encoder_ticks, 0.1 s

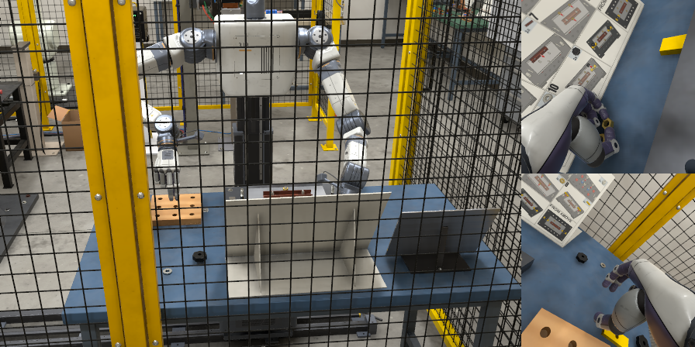R joints 47 69 -79 118 8 -48 80, 526 -290 121, 26 1 -97, 97 3 26, 43, tips 15 18 124, 24 75 125, 6 76 126, -10 40 66, -21 39 60. L joints 38 18 -31 57 51 -53 -32, 665 177 -2, 0 0 -100, -78 63 0, 5, tips 18 -32 106, 18 -61 108, 6 -43 71, -10 -40 63, -21 -39 57. Torso joints 800. Base. Camera 2111 -163 910, -91 8 -42, 9 100 0
2585,2836,1155,3393,2142,1505,2955,43,15,18,124,24,75,125,6,76,126,-10,40,66,-21,39,60,2478,2256,1692,2700,2623,1445,1687,5,18,-32,106,18,-61,108,6,-43,71,-10,-40,63,-21,-39,57,800,0,0,2048

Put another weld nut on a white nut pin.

2585,2837,1155,3394,2141,1505,2956,43,15,17,124,24,75,125,6,76,126,-10,40,65,-21,39,60,2470,2271,1689,2760,2620,1409,1708,0,18,-35,105,19,-56,106,6,-43,68,-10,-40,61,-21,-40,55,800,0,0,2048
